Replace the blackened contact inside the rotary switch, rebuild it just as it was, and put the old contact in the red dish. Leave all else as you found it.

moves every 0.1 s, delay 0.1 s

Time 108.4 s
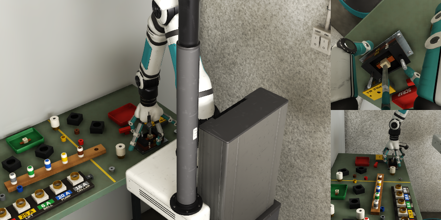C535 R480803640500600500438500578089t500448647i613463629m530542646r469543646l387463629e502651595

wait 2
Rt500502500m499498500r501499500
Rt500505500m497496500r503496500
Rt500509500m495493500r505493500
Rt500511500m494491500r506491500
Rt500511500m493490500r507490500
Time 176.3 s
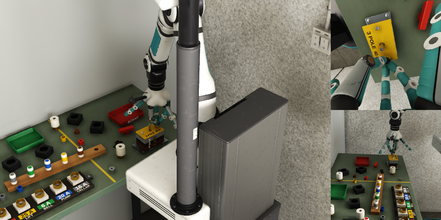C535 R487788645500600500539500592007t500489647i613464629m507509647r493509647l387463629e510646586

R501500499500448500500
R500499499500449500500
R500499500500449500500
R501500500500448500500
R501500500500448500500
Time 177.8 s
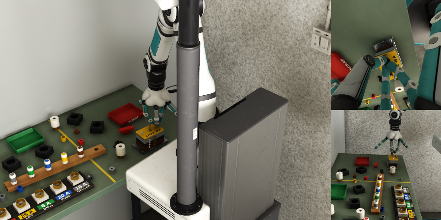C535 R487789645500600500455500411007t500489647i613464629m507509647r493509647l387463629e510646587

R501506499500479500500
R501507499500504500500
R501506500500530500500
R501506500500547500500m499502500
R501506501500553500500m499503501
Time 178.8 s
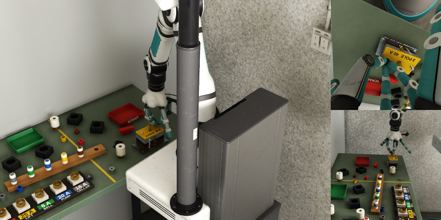C535 R487790645499600501400499510006t500489646i613464629m508508646r494509646l387463629e509646587

R502505499499553500500
R502505498499553500500m497505502
R502505498499553500500m497505502
R502505498499553499500r500502502
R501505498499553499500m497505502
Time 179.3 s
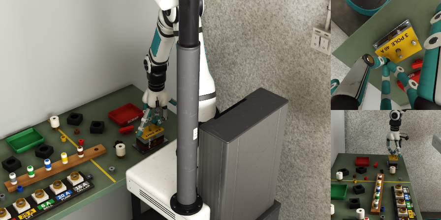C535 R487790645499600501445499584006t500489646i613464629m507508646r494509646l387463629e510646587

R501505498499553500500m497506502
R501506498499553500500m497506502
R501506498499553500500m499503500r500502501
R501506498499553500500
R501506498499553501500m500501500r500503501
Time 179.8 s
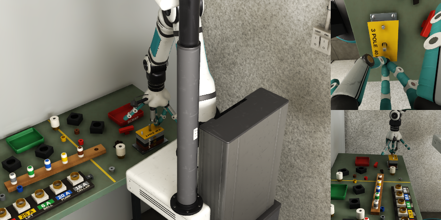C535 R487789645500600501540499591005t500489646i613464629m506508646r493508646l387463629e509646587

R501505499499553501500
R500505499499553500500t500500501
R500505499500553500500
R500505499500552500500m500501501r500504502
R500505499500552501500
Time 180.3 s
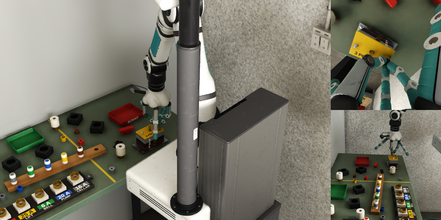C535 R488790645500600501599500516005t500489647i613464629m507508646r493508646l387463629e509646587

R500505499500553501500
R500505499500547500500m500502501
R500505500499527500500r500504503
hold
Rm499502502
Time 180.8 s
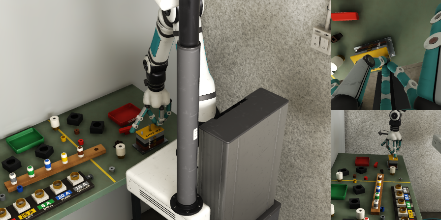C535 R487790645500600500585500447006t500489647i613464629m507508646r494508646l387463629e509646588

Rm499501501
R501505500
R501501500
R500498500501498500500r499505502
R501497499501481500500r500502501
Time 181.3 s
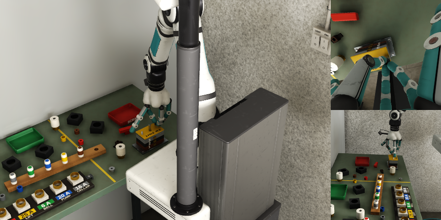C535 R487789645500600500585500447006t500489647i613464629m507509647r493509647l387463629e509646587

R501498499500460500500m499500499r500500499
R501499500500450500500
R501499500500448500500
R501499499500448500500r501499499
R501500499500448500500
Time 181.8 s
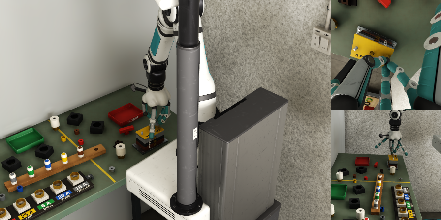C535 R487789645500600500597500525007t500489647i613464629m507509646r492510647l387463629e510646586

R501500500499448500500
R501499500499448500500
R500499500500448501500
R500500499500448501500
R501500499500448500500
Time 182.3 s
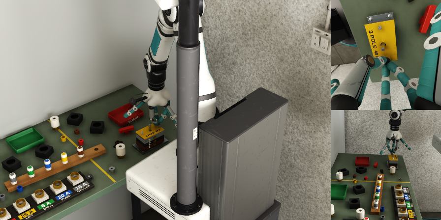C535 R487789645500600500531500595007t500489647i613464629m507509646r493510647l387463629e510646587

R501499500500448500500
R501499500500448500500
R501500500501448500500
R501500499500448500500
R501499499500448500500
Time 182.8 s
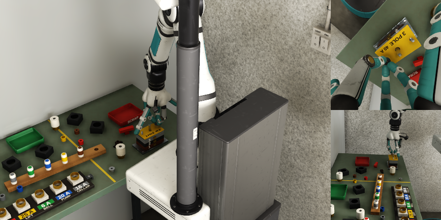C535 R487789645500600500437500578007t500489647i613464629m507509646r493510647l387463629e510646587

R501499500500448500500
R501500500500448500500
R500500500500448500500
R500499499500448500500
R501499499500448500500
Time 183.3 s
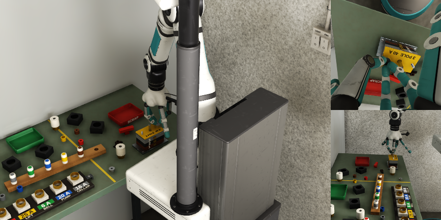C535 R487789645500600500401500489007t500489647i613464629m507509646r493510647l387463629e510646587

R501499500501448500500
R501500500501448500500
R501500499500448500500
R501499499500448500500
R501500500500451500500
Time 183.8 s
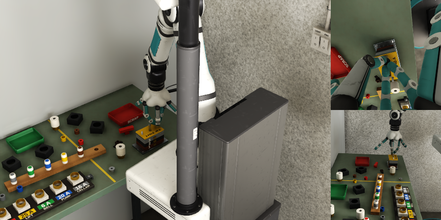C535 R487789645500600500456500410007t500489647i613464629m507509646r493510647l387463629e510646587

R501504499500468500500
R501508499500491500500
R501506500500518500500
R500505500500540500500m500501501
R500505500500551500500
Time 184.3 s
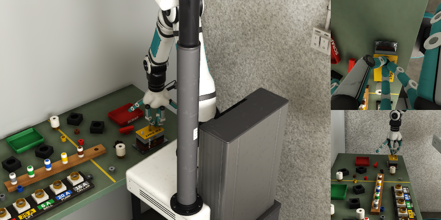C535 R487790645500600500464500407006t500489647i613464629m507508646r493510647l387463629e509646588

R501505501500553500500m500502502
R501505501500553500500t500500499
R501505501500553500500r502499499
R501505501500553500500
R501505501500553500500r501499499
